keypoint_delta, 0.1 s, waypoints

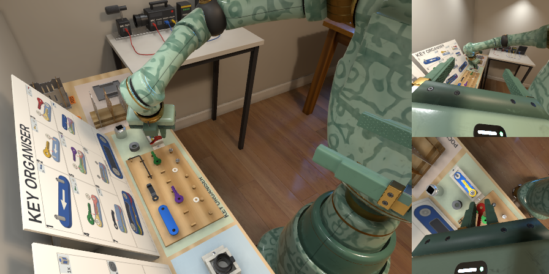R -127 503 545, -1 92 38, 100 1 0, 20. L 179 223 236, -67 7 74, 74 12 66, 110. Base. Camera 577, 1 69 73, 100 -1 0

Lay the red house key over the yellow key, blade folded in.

R506510527461485507444486533 L500500500 B500500500
